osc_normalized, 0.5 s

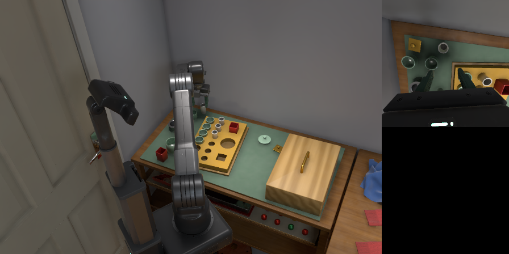R 450 612 120, 0 0 -100, 71 -71 0, 61. Base. Camera -305 -877 1445, 31 68 -66, 87 -49 -9

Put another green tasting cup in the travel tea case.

[0.000, -0.008, 0.006, 0.000, 0.000, 0.000, -0.11, -0.174, 0.247, 0.000]
